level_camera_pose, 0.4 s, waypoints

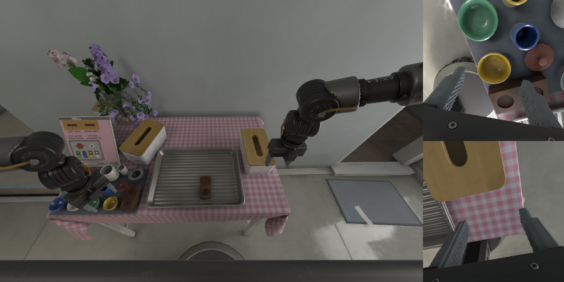R 257 515 324, 0 100 0, 100 0 4, 68. L -408 591 209, 0 100 0, 50 0 87, 74. Base. Head 0 50. Camera 677, 0 77 64, 100 0 0
R564629331500600500600500504068 L398648302500600500550500587074 B500500500 E500500

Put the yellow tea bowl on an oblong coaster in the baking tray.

L398661302500600500550500587074
